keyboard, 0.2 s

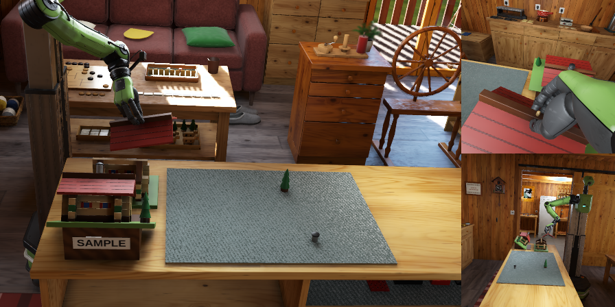R -223 804 1627, 44 90 -2, -6 0 -100, 9, tips 15 36 123, 23 59 125, 6 61 124, -11 43 56. Base. Camera 1036, 4 49 87, 100 -8 0

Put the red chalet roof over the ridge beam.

> x9 B -16 0 0.0
